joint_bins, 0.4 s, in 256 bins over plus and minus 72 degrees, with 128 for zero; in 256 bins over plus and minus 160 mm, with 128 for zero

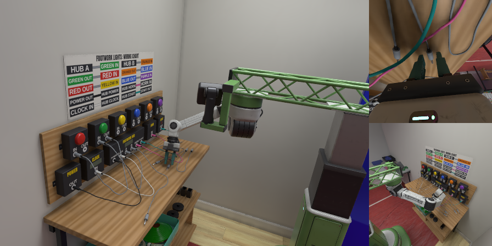R joints 72 88 -118 93 -65 61 87, 730 -117 31, -9 41 -91, -98 -20 0, 30. Torso joints 414. Base. Camera 210 1095 753, 32 -89 -33, -92 -37 9

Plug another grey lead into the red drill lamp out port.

127 126 127 127 127 127 127 5 128 128 128 128
